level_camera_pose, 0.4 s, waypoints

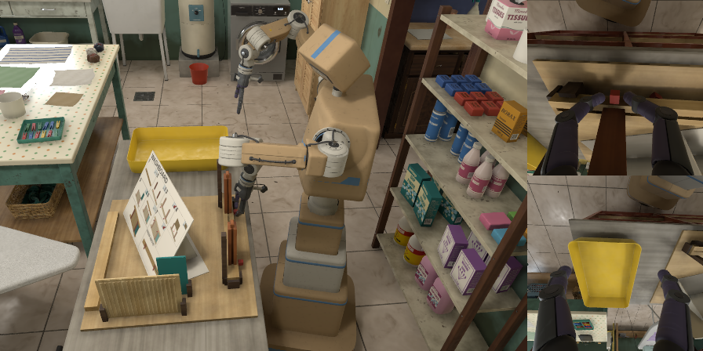R -77 876 1669, -20 98 -3, 12 -1 -99, 126, tips 0 -74 146, 0 74 147. L -55 1112 1229, -23 97 4, 17 8 -98, 27, tips 0 21 146, 0 -23 146. Base. Camera 1173, 3 61 79, 100 -4 0
R481719667480598497512499401126t500500500i500500500 L486778557477597504517508402027t500500500i500500500 B500500500

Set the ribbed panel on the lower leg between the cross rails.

L491768558477597504517508402030t500503500
